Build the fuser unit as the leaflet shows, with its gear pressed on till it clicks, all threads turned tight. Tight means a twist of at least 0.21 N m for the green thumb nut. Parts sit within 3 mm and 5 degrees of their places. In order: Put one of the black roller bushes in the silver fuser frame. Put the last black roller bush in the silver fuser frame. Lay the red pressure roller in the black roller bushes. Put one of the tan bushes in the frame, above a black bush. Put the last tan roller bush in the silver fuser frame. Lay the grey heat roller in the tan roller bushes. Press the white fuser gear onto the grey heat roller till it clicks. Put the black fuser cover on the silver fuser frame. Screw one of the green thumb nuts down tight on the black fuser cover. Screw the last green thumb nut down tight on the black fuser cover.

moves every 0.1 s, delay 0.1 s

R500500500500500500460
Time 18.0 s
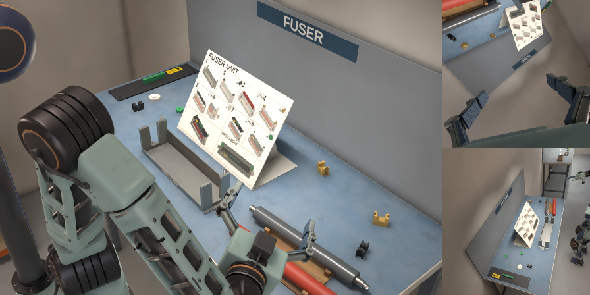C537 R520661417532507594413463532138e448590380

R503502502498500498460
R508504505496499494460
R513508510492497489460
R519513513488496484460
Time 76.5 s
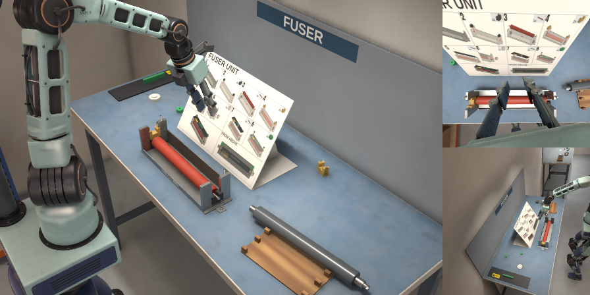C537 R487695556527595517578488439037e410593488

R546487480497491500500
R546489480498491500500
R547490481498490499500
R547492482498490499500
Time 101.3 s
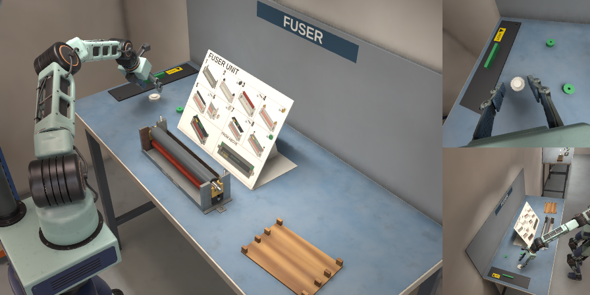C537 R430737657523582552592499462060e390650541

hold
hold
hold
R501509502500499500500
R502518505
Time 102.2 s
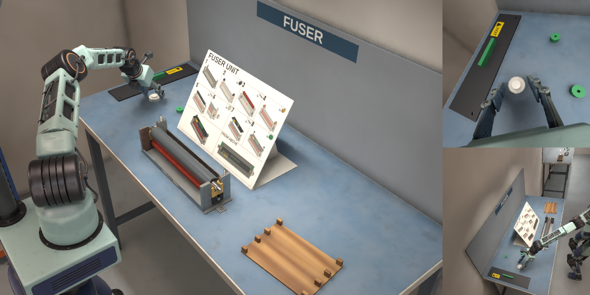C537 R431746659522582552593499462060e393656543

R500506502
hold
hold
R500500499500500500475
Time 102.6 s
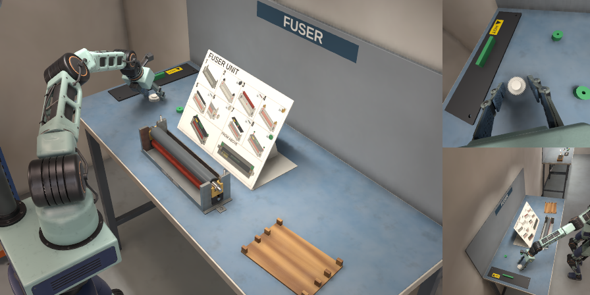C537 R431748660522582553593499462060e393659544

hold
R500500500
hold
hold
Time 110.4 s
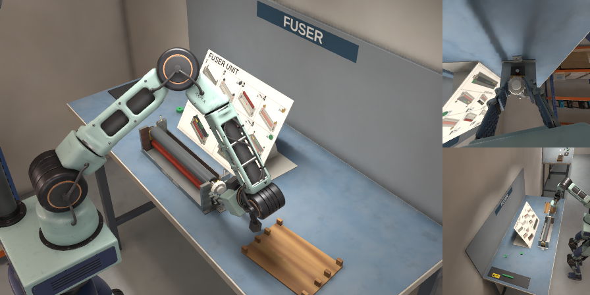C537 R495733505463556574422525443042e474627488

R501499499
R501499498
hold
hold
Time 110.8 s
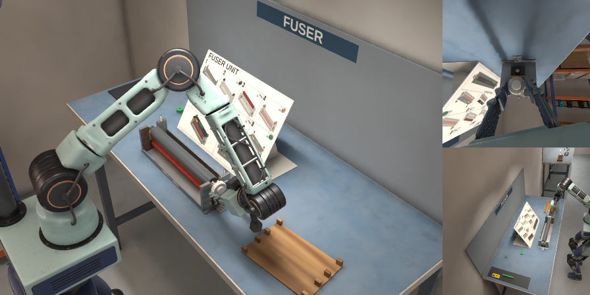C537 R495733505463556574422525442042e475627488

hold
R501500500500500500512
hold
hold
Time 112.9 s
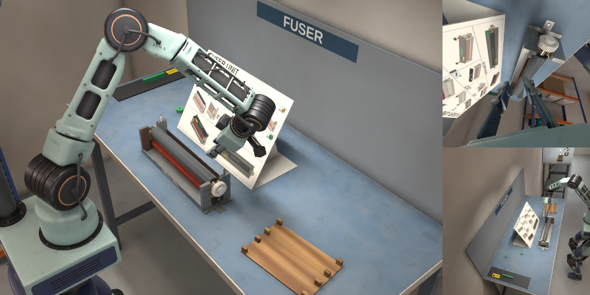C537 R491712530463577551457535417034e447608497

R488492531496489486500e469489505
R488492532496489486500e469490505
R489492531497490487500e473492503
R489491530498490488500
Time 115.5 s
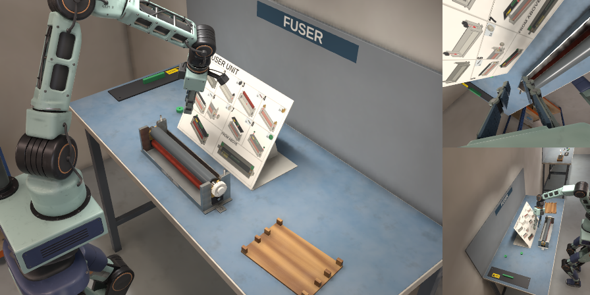C537 R470705578479591535493535407034e413600523

B505537500
B505538500
B506539500
B506538500
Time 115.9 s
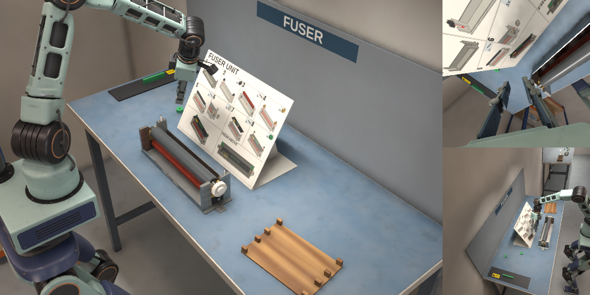C537 R462706593479591535493535406034e406600538

B505537500
B505538500
B505537500
B505536499
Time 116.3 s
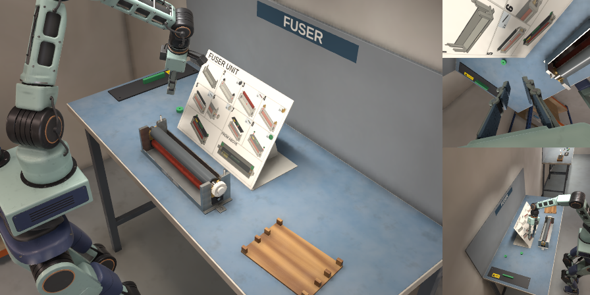C537 R454705608479591535493535406034e398600553

B505534499
B505532500
B504530501
B504528500
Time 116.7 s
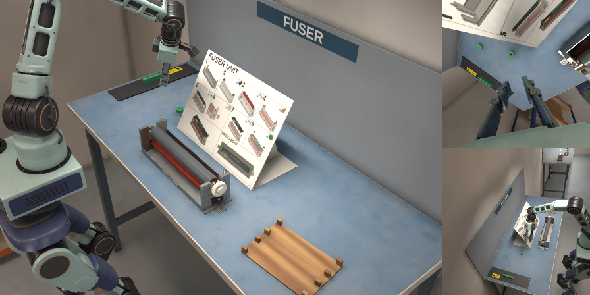C537 R448706622479591535493535406034e391600567

B504526500
B504524500
B503520500
B502517500
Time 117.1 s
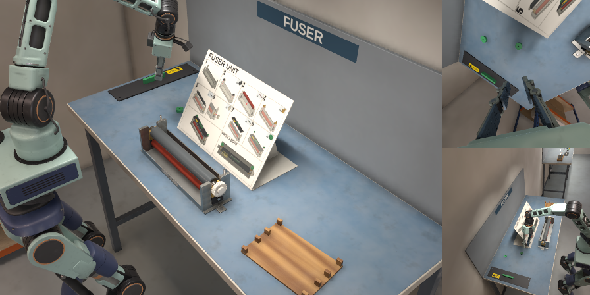C537 R442706632479591535493535406034e385600577

B502514500
B502511500
B501507500
B500504500
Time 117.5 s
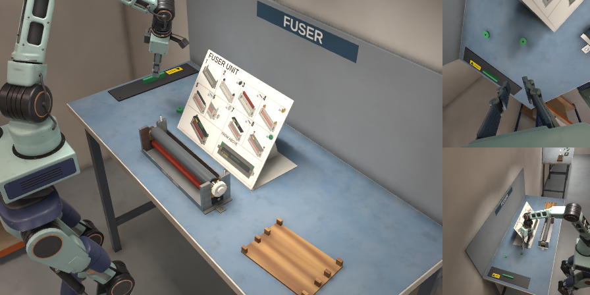C537 R440706637479591535493535406034e382600583

hold
hold
hold
R496502509499497497500
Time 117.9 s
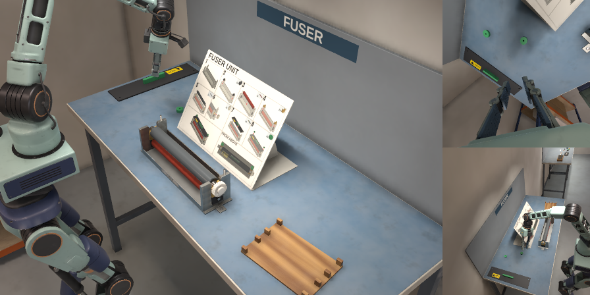C537 R439706637479591535493535406034e382600584

R492505520499494494500
R488508530498491491500
R485509535498489488500
R483510537498488487500
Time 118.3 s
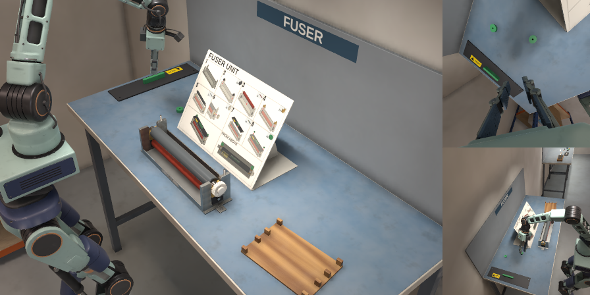C537 R436708647485594531507532406034e379601587

R483510537498488486500
R484511536498489485500e476508516
R483512535498489485500e474510517
R484513535498489485500e475513517
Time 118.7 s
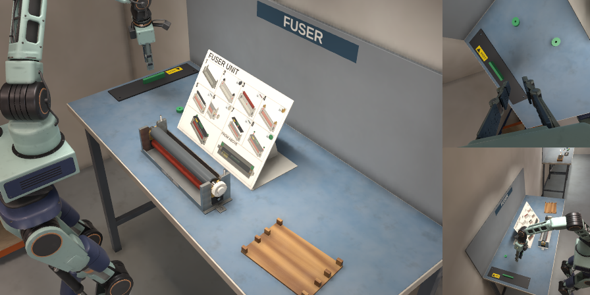C537 R429713663500597526530525408034e370604594

R485515535499489485500e476515518
R485518535499489485500e475519520
R487520536498490485500
R491526536498491485500
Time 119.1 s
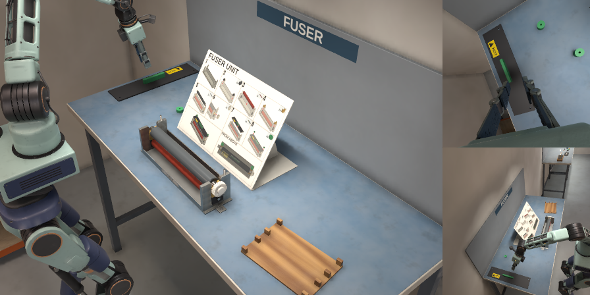C537 R423720679518595524550512414034e359611602

R496530532499493486500
R501527521499495490500
R503520511500497493500
R503510503
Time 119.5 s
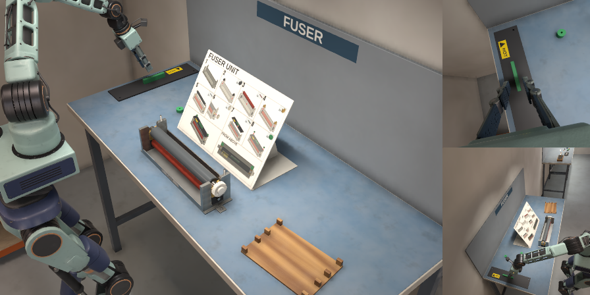C537 R422732691532592523559500419034e351625613

R501503500
hold
hold
R503507502
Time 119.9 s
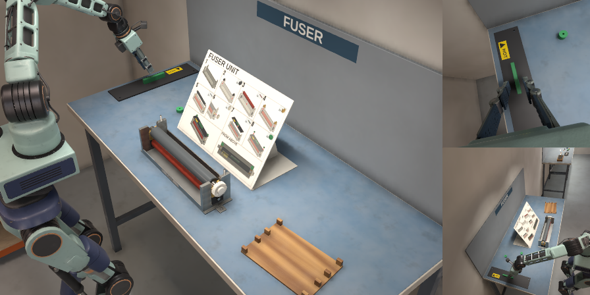C537 R422733691534591524560499420034e350627614

R506514505
R507518506
R506517504
R506516504
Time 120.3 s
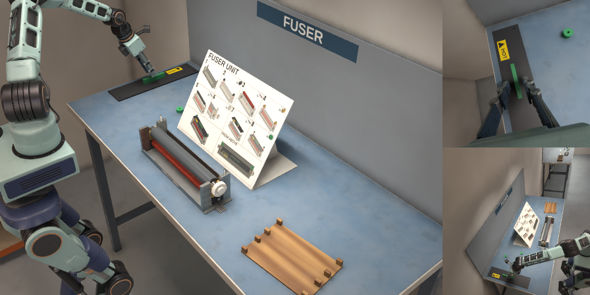C537 R425739693534591524559499420034e352630617

R506514504500501500500
R504511503
R503508502
hold
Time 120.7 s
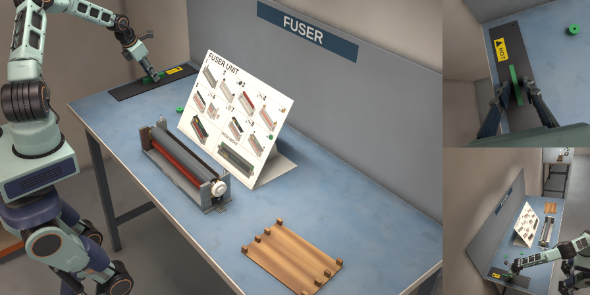C537 R427745695534591524559499419034e355635620

hold
R499500500
R499500500500500500466
hold
hold
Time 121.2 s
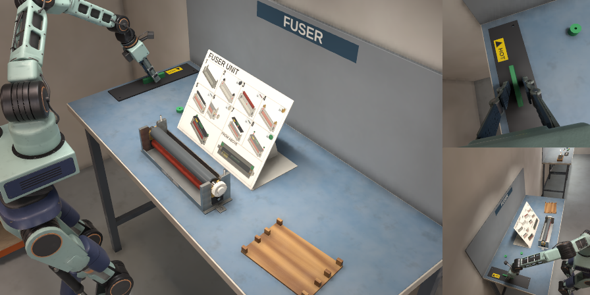C537 R427745695534591524559499419033e355635620

hold
hold
hold
hold
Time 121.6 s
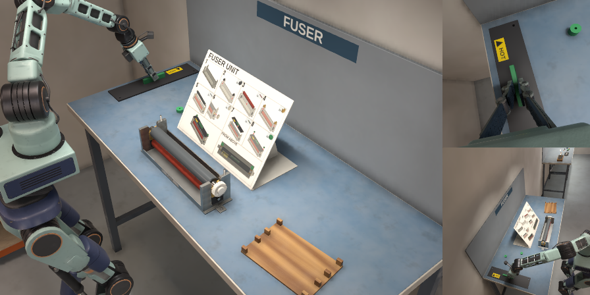C537 R427745695534591524559499419012e355635620

hold
R501488498499498500500
R502476494498496500500
R506468481496492501500
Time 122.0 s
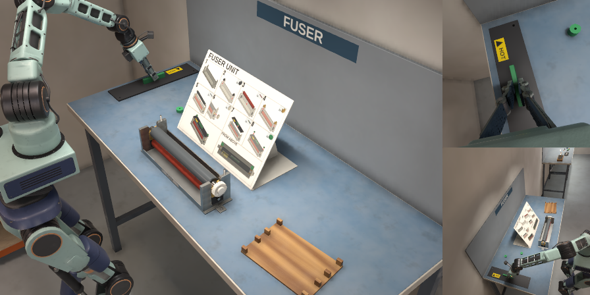C537 R427744694534591523560498420011e355634619

R510469467493488501500e512467480
R513473458491486502500e515466477
R514477454491485502500e518468476
R513481454492484502500
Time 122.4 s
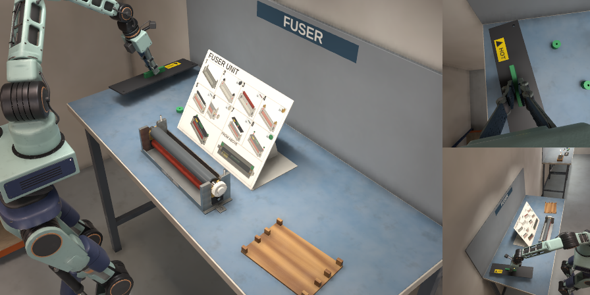C537 R430731682528594520572493431011e360621611

R513484453492484503500
R513485454492484503500
R513486455493484503500
R513487455493484504500
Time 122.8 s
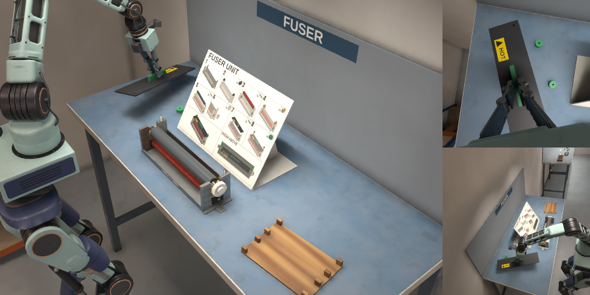C537 R436724661519597515588490453011e369608599

R513488454494484504500
R513489455495484504500
R513489454496484505500e514489477
R513489454497484505500
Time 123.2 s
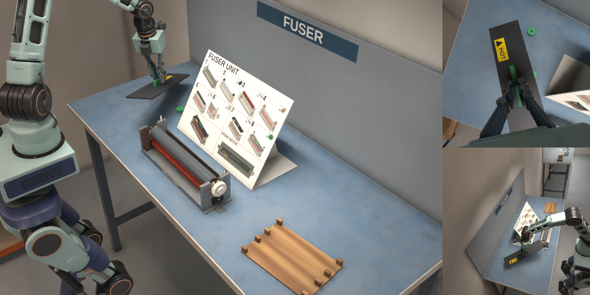C537 R441719641510599511597493477011e377601587

R514490453498483505500
R514490451499483506500
R514490452500484506500
R514490451501485505500
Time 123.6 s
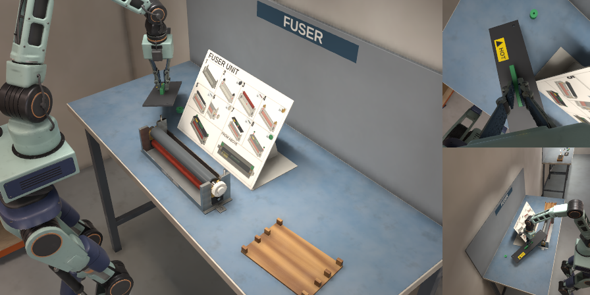C537 R446714620498600510600502503011e384597576

R513491452502485505500
R514491451504486505500
R515492450505487504500
R515493450505488504500e514501488
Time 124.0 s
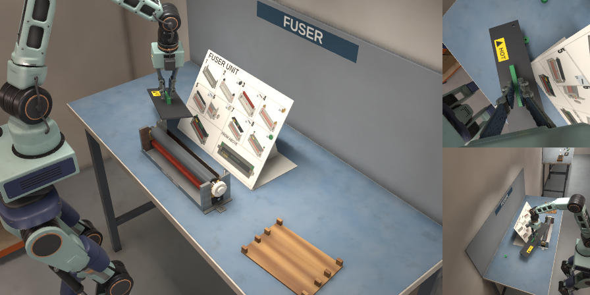C537 R452710598487598513596510526011e390595566

R514493450506488503500
R514495451507489502500
R514496451507491502500
R515497451507492501500
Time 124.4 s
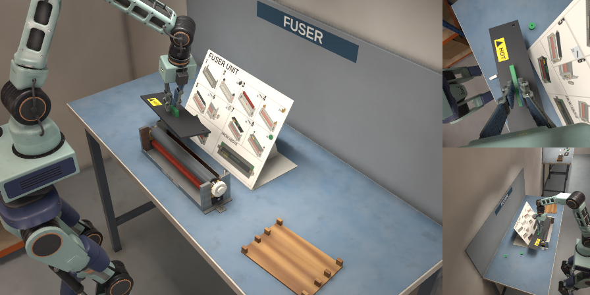C537 R458708576479596520589511544011e397596560

R515500451508493500500
R514504454508494499500
R512508459507495499500
R508512472505496499500
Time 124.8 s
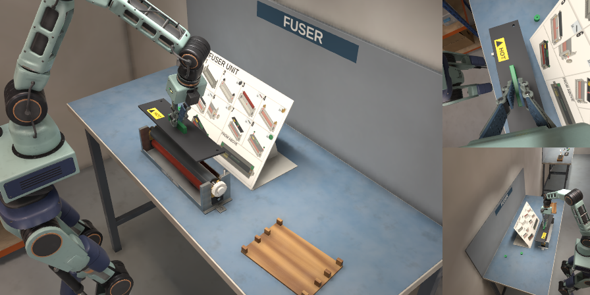C537 R464708555475592530584505555011e407599552

R504513485503497499500
R501508495501498499500
hold
hold
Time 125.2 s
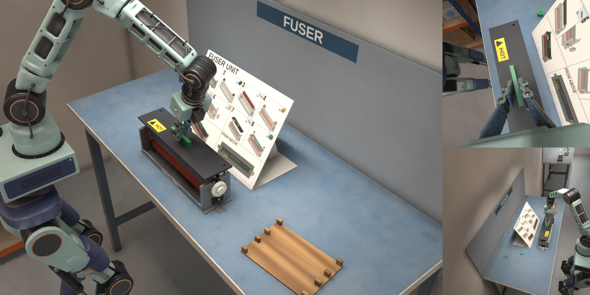C537 R466713547474590534581501559011e413603548

hold
R500500500
R499502500e502502504
R499504500500499500500
R500505501
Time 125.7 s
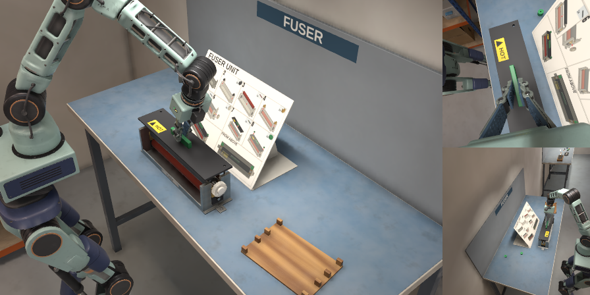C537 R466713547475591534581501559011e413603549

R500505500
R500505499
R500504499
R500505500
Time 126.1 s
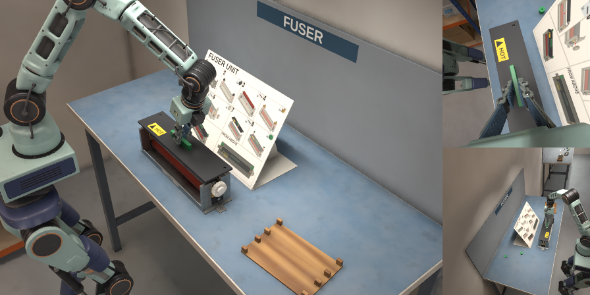C537 R466716547475591533580500560011e414604549

R500505500
R500505500
R500504500
R500504500
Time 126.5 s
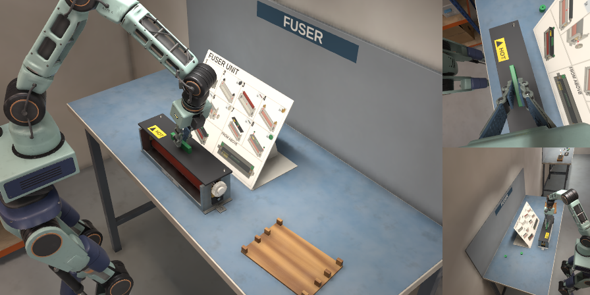C537 R466718547474591534580501560011e416605549

R500503500
R500502500
hold
R500500500
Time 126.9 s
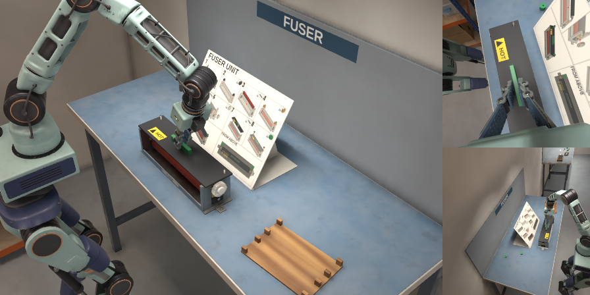C537 R466720547474590534580501560011e417605549

hold
hold
R500501500500500500515
hold
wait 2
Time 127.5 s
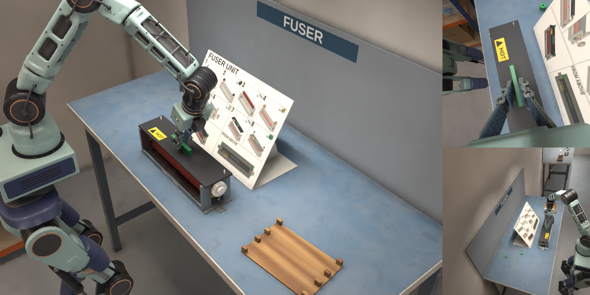C537 R466720547474590534580501560018e417606549

hold
hold
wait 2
R501489499
R501477498499501500519
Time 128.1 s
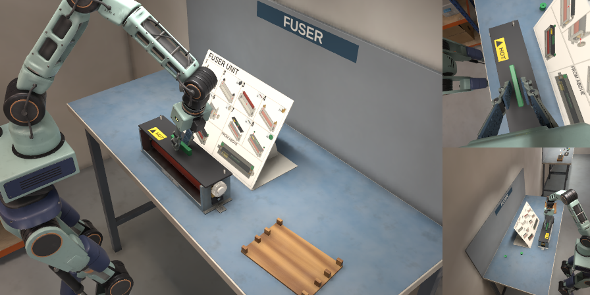C537 R465720547474590534580501560026e417606549

R498469502498502500500
R492467510496503501500
R485472524495502501500
R480480536494501501500
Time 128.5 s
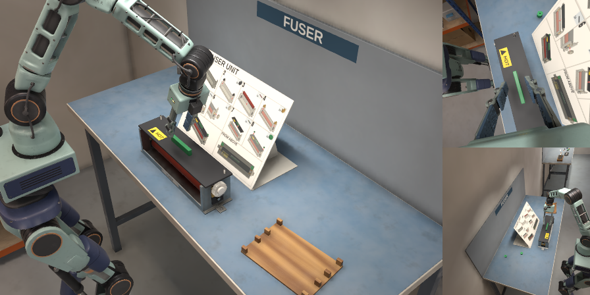C537 R464707550475592530582504557045e409600550

R479488543492500501500
R481492546492500500500
R484496548493500499500e480495515
R487499549493500499500
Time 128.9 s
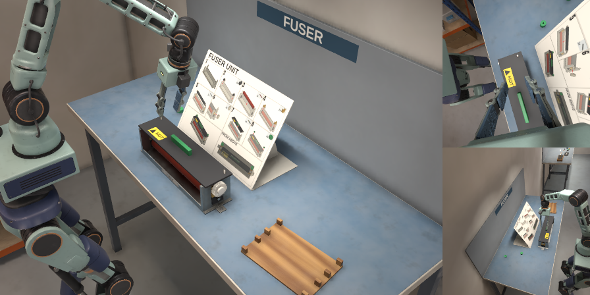C537 R455701569475595520583510556045e396594554

R490502549493502498500
R493503550494503497500
R495505550494504497500
R498508550494505497500
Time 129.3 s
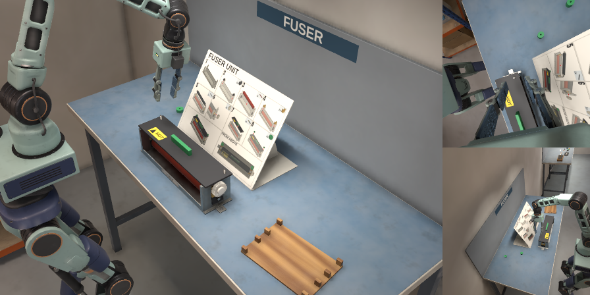C537 R452702590479597510584513552045e391594562

R499512550495506496500
R501514549496507495500
R503516548497507495500
R505520546497508495500e502516533
